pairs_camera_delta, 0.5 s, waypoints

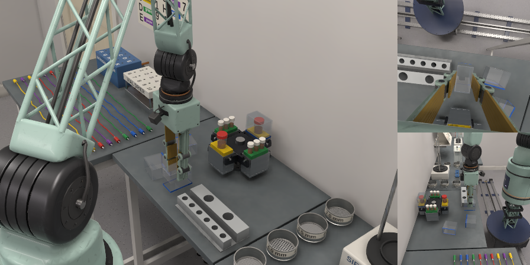R -64 104 1356, -1 84 55, -56 -46 69, 43. Camera 913, 1 -84 -54

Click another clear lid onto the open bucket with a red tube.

position x=+33 y=-90 z=-29 rotation rx=-0.6 ry=+17.9 rz=+11.8 grip=-8
